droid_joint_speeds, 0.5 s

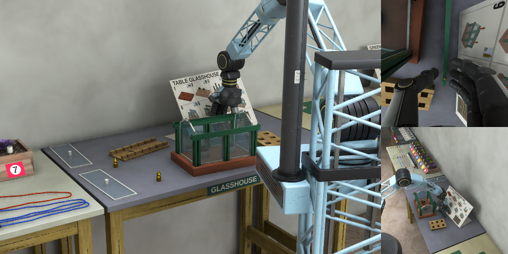R joints -4 45 16 91 -15 41 -4, 790 198 68, 7 4 -100, 87 49 8, 25, tips 0 -25 176, 30 23 178, 0 23 178, -30 23 178. Torso joints 470. Base. Camera -1418 648 792, 94 -13 -31, -14 -99 -1

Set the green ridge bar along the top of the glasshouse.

[-0.02, 0.09, -0.03, 0.00, -0.02, -0.09, 0.01, 0.84, 0.000, 0.000, 0.000, 0.000, 0.000, 0.000, 0.000, 0.000, 0.000, 0.000, 0.000, 0.000, 0.000, 0.000, 0.000, 0.000]
